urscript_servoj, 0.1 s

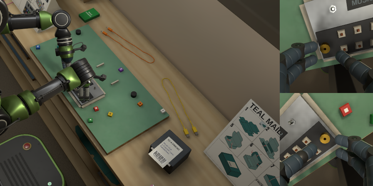R joints -7 -16 104 32 -63 124, 395 -129 83, 0 0 -100, -57 -82 0, 26, tips 0 -23 145, 12 21 147, -12 21 146. L joints -22 -2 90 40 -88 91, 400 19 81, 0 0 -100, -34 -94 0, 27, tips 0 22 145, 12 -22 147, -12 -21 147. Torso joints 804. Base. Camera -6 -851 1215, 42 42 -80, 80 -60 10
servoj([-0.1266, -0.2752, 1.8154, 0.5623, -1.0986, 2.1588]) # right
rq_move(201) # right
set_thumb([0.000, -0.023, 0.145]) # right
set_index([0.012, 0.021, 0.147]) # right
set_middle([-0.012, 0.021, 0.146]) # right
servoj([-0.3784, -0.0293, 1.5785, 0.6938, -1.5338, 1.5804]) # left
rq_move(201) # left
set_thumb([0.000, 0.022, 0.145]) # left
set_index([0.012, -0.022, 0.147]) # left
set_middle([-0.012, -0.021, 0.147]) # left
set_torso([0.804])
set_base([0.000, 0.000, 0.0000])

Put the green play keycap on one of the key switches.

servoj([-0.1059, -0.2974, 1.8316, 0.5399, -1.0639, 2.2114]) # right
rq_move(193) # right
set_thumb([0.000, -0.026, 0.145]) # right
set_index([0.012, 0.025, 0.147]) # right
set_middle([-0.012, 0.024, 0.146]) # right
servoj([-0.3696, -0.0226, 1.5785, 0.6932, -1.5843, 1.5316]) # left
rq_move(192) # left
set_thumb([0.000, 0.025, 0.145]) # left
set_index([0.012, -0.025, 0.147]) # left
set_middle([-0.012, -0.025, 0.147]) # left
